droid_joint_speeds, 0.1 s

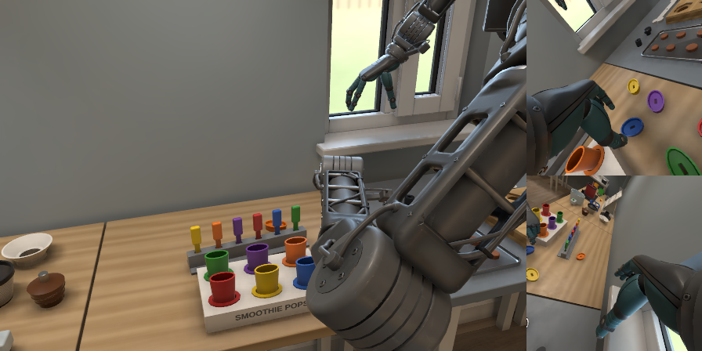R joints 2 138 -39 139 36 4 70, 354 -379 293, 0 0 -100, 91 42 0, 96, tips 15 -12 123, 21 106 124, 4 106 125, -13 107 122. L joints 33 41 -75 119 40 -51 1, 331 4 88, 1 1 -100, -30 95 0, 38, tips 15 -11 124, 15 -83 125, 6 -44 74, -10 -40 66. Torso joints 523. Base. Camera 150 740 568, 41 -82 -40, -90 -43 -4

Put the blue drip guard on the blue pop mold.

[0.00, 0.00, 0.00, 0.00, 0.00, 0.00, 0.00, 0.00, 0.000, 0.000, 0.000, 0.000, 0.000, 0.000, 0.000, 0.000, 0.000, 0.000, 0.000, 0.000, -0.05, -0.14, -0.15, -0.33, -0.03, 0.25, -0.28, 0.60, 0.000, 0.000, 0.000, 0.000, 0.000, 0.000, 0.000, 0.000, 0.000, 0.000, 0.000, 0.000, 0.000, 0.000, 0.000, 0.00]
